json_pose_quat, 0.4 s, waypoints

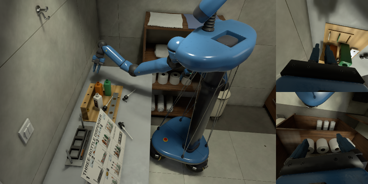R 251 -230 763, 24 -2 -97, 45 89 9, 94. L 625 522 985, -5 42 -91, -77 -60 -23, 21. Base. Camera -602 1147 1979, 55 -49 -67, -65 -76 2
{"right": {"position": [0.251, -0.230, 0.763], "rotation": [0.119, 0.235, 0.964, 0.019], "gripper": 0.094}, "left": {"position": [0.625, 0.522, 0.985], "rotation": [0.183, -0.887, 0.409, 0.112], "gripper": 0.021}, "base": [0.000, 0.000, 0.000]}

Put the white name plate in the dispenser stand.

{"right": {"position": [0.250, -0.230, 0.764]}, "left": {"position": [0.621, 0.523, 0.922], "rotation": [0.118, -0.891, 0.385, 0.210]}}
